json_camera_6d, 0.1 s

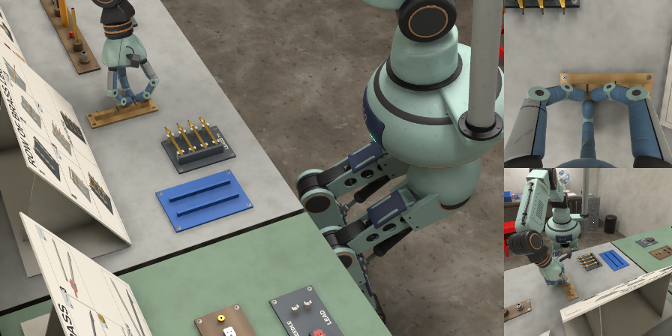R -256 -143 1809, 13 89 43, -99 7 14, 10, tips 0 -13 133, 12 6 133, -11 7 132. Camera 2005, 4 -70 -71
{"arm": {"position": [-0.256, -0.143, 1.809], "rotation": [-0.094, 0.442, -0.892, -0.987, 0.073, 0.141], "gripper": 0.010, "thumb": [0.000, -0.013, 0.133], "index": [0.012, 0.006, 0.133], "middle": [-0.011, 0.007, 0.132]}}

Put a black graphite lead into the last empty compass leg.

{"arm": {"position": [-0.255, -0.143, 1.810], "rotation": [-0.094, 0.442, -0.892, -0.987, 0.073, 0.140], "gripper": 0.011, "thumb": [0.000, -0.014, 0.132], "index": [0.012, 0.006, 0.132], "middle": [-0.011, 0.007, 0.133]}}
